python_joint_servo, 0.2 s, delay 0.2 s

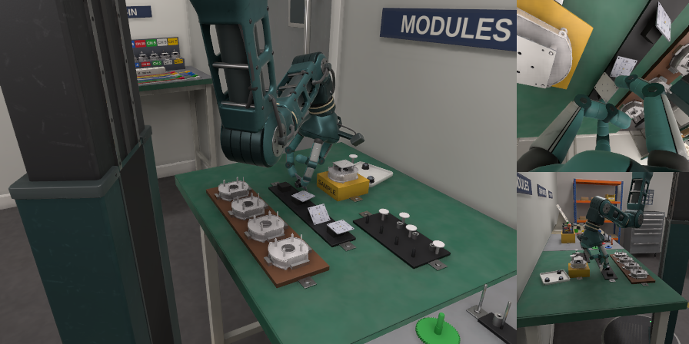R joints -63 6 105 -13 -94 -145, 224 291 49, -28 -13 -95, -86 -41 31, 42, tips 0 30 107, 26 15 154, -25 14 153. Torso joints 749. Base. Camera 122 -511 429, -1 91 -42, 100 0 -2
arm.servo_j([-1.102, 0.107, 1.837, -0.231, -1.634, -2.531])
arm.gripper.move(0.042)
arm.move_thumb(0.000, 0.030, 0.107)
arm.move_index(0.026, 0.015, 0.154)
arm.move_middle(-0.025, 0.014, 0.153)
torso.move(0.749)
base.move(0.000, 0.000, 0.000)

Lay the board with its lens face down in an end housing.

arm.servo_j([-1.102, 0.152, 1.963, -0.237, -1.801, -2.571])
arm.gripper.move(0.028)
arm.move_index(0.023, 0.013, 0.153)
arm.move_middle(-0.022, 0.013, 0.153)
